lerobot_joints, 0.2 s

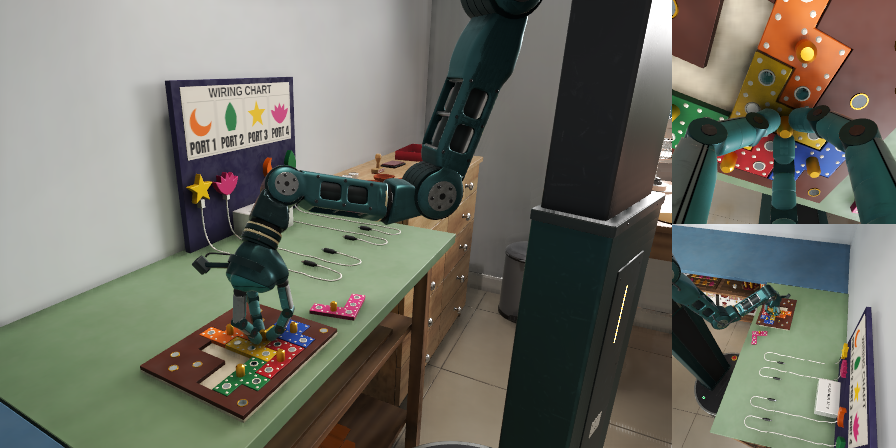R joints -62 11 91 27 -72 137, 235 387 28, -1 -1 -100, 23 -97 0, 11, tips 0 -13 152, 12 7 152, -13 7 153. Torso joints 733. Base. Camera -333 734 444, 70 -64 -33, -67 -74 0
{"j1.pos": -61.6, "j2.pos": 11.1, "j3.pos": 90.9, "j4.pos": 26.8, "j5.pos": -72.3, "j6.pos": 137.2, "grip.pos": 7, "thumb_x.pos": 0.0, "thumb_y.pos": -12.6, "thumb_z.pos": 152.3, "index_x.pos": 11.8, "index_y.pos": 6.8, "index_z.pos": 152.5, "middle_x.pos": -12.6, "middle_y.pos": 7.3, "middle_z.pos": 152.7, "t1.pos": 733.0, "forward.pos": 0.0, "left.pos": 0.0, "turn_left.pos": 0.0}

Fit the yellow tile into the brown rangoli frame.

{"j1.pos": -61.6, "j2.pos": 11.0, "j3.pos": 91.2, "j4.pos": 26.7, "j5.pos": -72.5, "j6.pos": 137.3, "grip.pos": 11, "thumb_x.pos": 0.0, "thumb_y.pos": -16.6, "thumb_z.pos": 151.3, "index_x.pos": 14.8, "index_y.pos": 8.8, "index_z.pos": 151.5, "middle_x.pos": -15.6, "middle_y.pos": 9.3, "middle_z.pos": 151.7, "t1.pos": 733.0, "forward.pos": 0.2, "left.pos": 0.0, "turn_left.pos": 0.0}
